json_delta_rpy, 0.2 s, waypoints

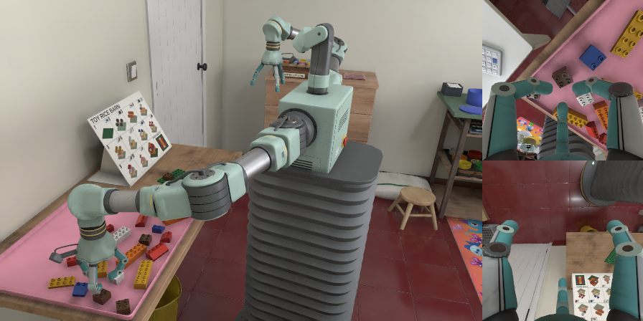R 327 -426 332, 0 -1 -100, 35 94 0, 142, tips 0 -82 147, 71 41 147, -71 41 147. L 371 642 60, 0 -1 -100, 100 -4 0, 33, tips 0 25 132, 22 -13 132, -21 -12 132. Base. Camera -251 1230 777, 36 -83 -42, -91 -41 3

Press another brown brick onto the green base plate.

{"right": {"position": {"x": -0.1, "y": -0.4, "z": -0.1}}, "left": {"position": {"x": -1.3, "y": 4.5, "z": -6.6}, "rotation": {"roll": 0.3, "pitch": 0.0, "yaw": 0.0}, "thumb": {"thumb_x": 0.0, "thumb_y": -0.8, "thumb_z": -0.6}, "index": {"index_x": -0.5, "index_y": 0.4, "index_z": -0.1}, "middle": {"middle_x": 0.5, "middle_y": 0.1, "middle_z": -0.2}}, "base": {"forward": 0.0, "left": -0.1, "turn_left": 0.0}}
